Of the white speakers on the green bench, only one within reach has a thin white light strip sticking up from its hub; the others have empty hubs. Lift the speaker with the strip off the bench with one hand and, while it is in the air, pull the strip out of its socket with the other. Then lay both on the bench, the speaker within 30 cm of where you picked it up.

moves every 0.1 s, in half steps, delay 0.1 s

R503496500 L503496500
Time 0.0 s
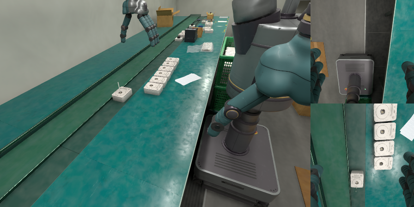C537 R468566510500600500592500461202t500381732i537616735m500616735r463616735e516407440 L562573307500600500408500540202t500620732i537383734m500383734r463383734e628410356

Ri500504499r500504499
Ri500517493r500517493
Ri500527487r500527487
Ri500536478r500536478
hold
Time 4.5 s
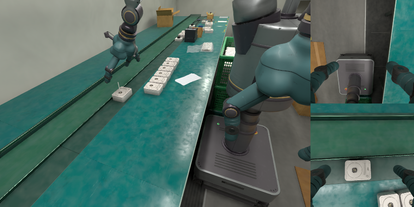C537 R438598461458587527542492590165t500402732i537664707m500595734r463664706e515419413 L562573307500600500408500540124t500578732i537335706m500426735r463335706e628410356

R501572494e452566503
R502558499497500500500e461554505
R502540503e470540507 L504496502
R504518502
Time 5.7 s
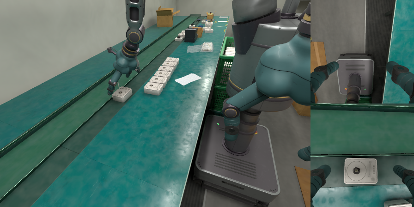C537 R438615460457587526541493591165t500402732i537664707m500595734r463664706e504434414 L562573307500600500408500540124t500578732i537335706m500426735r463335706e628410356

hold
L503496500
R503496500
R504502502t500507500m500495500 Lt500496500m500505500
R507514502 Lt500490500m500511500
R508530504m500495500 Lt500489500m500512500
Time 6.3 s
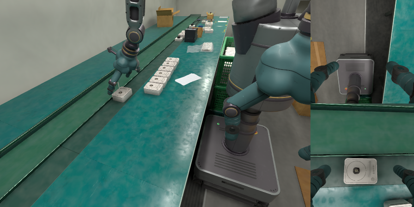C537 R438615460457587526541493591162t500403732i537664707m500594734r463664706e504434414 L562573307500600500408500540123t500577732i537335706m500426735r463335706e628410356

R506546501t500502500m500495500 Lt500491500m500512500
R503554500m500495500 Lt500489500m500512500
R506556501t500501500m500495500 Lt500489500m500512500
R503546500t500503500m500494500 Lt500489500m500512500
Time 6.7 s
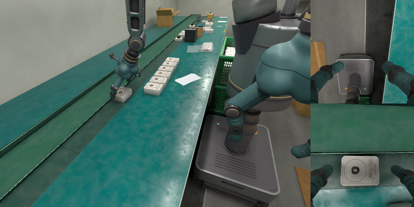C537 R439625460457587526541493591151t500408732i537664707m500587734r463664706e499443413 L562573307500600500408500540096t500566732i537335706m500441735r463335706e628410356

R506530501t500504500m500494500 Lt500488500m500505500
R503514500t500504500m500494500 Lt500489500m500505500
Rt500504500m500494500 Lt500498499i500501501m500505499r500501501
Rt500504500m500494500 Lt500492498i500507506m500518496r500507506
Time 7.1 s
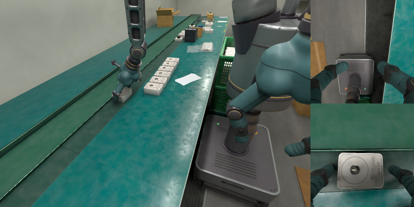C537 R439633460457586526541493591141t500412732i537664707m500581734r463664706e496450413 L562573307500600500408500540072t500552732i537335706m500451735r463335706e628410356

Rt500504500m500494500 Lt500498500i500501500m500502500r500501500
Rt500504500m500494500 Lt500490499i500504504m500509499r500504504
Rt500504500m500494500 Lt500500501i500496497m500493502r500496497
R503496500t500505500m500494500 Lm500494501
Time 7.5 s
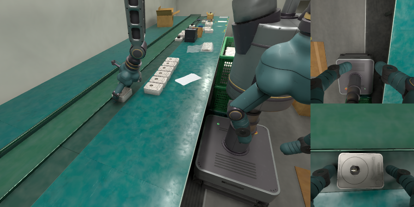C537 R439633460457587526541493591130t500416732i537664707m500573734r463664706e496450414 L562573307500600500408500540058t500547731i537338709m500460733r463338709e628410356

Rt500505500m500495500
Rt500505500m500495500
Rt500505500m500495500
Rt500505500m500495500
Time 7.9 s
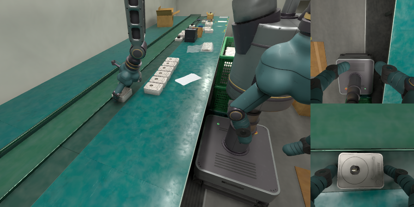C537 R439633460457587526541493591118t500421732i537664707m500567734r463664706e496450414 L562573307500600500408500540063t500547732i537336707m500455734r463336707e628410356

Rt500505500m500499500
Rt500499500m500499500
R504486499t500509500i500496503m500485499r500496504 L500496503t500495500m500504500
R506464498t500519499i500492507m500469495r500491507 L496496508t500489500m500510500
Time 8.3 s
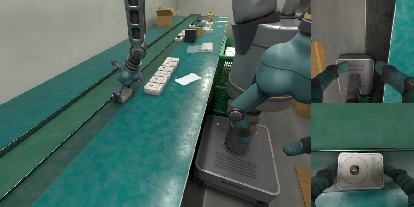C537 R439633460457587526541493591113t500424732i537664707m500565734r463664706e496450414 L562573307500600500408500540064t500547732i537336707m500455734r463336707e628410356

R508446494501496502500t500528498i500490508m500459492r500490508e521460492 L488496521502500499500t500488500m500511500
R513442488501486504500i500490508r500490508e520458500 L477494535504498499500t500489500m500511500
R518452484502476506500t500530497i500490508m500459491r500490507 L467494545504498499500t500495498i500501501m500507498r500501501
R518462484503470508500i500490507r500490507 L462496549504500499500t500499500i500500499m500501500r500500499
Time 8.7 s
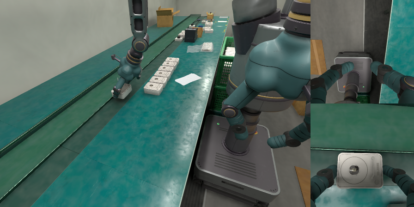C537 R441623458454586523534493594108t500425732i537652717m500562734r463653716e499442414 L557572312500600502408500539039t500535732i537336707m500467734r463336707e627410358

R518470484503466510500i500489507r500489507 L462498549504500499500t500499500m500501500
R521472482501466512500i500490506r500489507 L462496549504498499500t500491498i500502502m500514497r500502502
R523472478501468512500i500489506r500489506 L465494549506498498500t500500501i500495496m500500501r500495496
R525474473500468510500i500490506r500489506 L463496548506500498500t500498500i500494495m500503500r500494495
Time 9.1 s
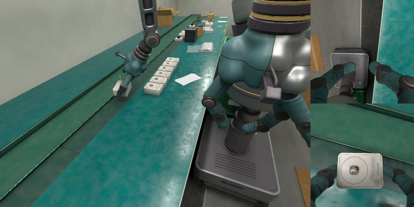C537 R444617453443581511509493599108t500425732i537639725m500562734r463639725e500437419 L548572323502600505407500538026t500530731i537342712m500475732r463342712e621412362

R528476471498466511500i500491504r500489506 L465496547506500498500t500503501i500495496m500494502r500495496
R529478468498466511500i500494503r500491505e489516508 L462496546507498500500
R530478467497468512500e488520504 L463496548507498500500
R532480463496468511500i500495502r500497501e486524505 L462496546507498500500
